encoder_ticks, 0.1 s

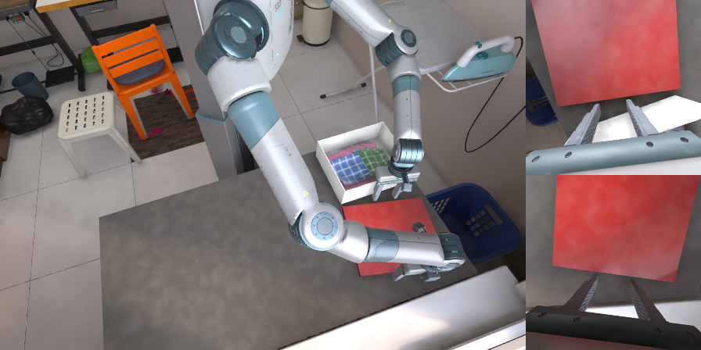R joints 50 38 -67 61 -114 73 85, 661 -388 31, -2 3 -100, 90 43 0, 71. L joints 60 -4 -100 65 64 -70 12, 549 -129 30, 1 -2 -100, -90 -43 0, 61. Torso joints 829. Base. Camera 383 -759 1048, -24 48 -85, 94 34 -7
2619,2477,1290,2741,748,2879,3013,71,2733,2003,915,2791,2779,1246,2180,61,829,0,0,2048

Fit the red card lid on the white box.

2614,2466,1288,2720,743,2866,3005,71,2722,1998,913,2771,2774,1258,2169,61,829,0,0,2048
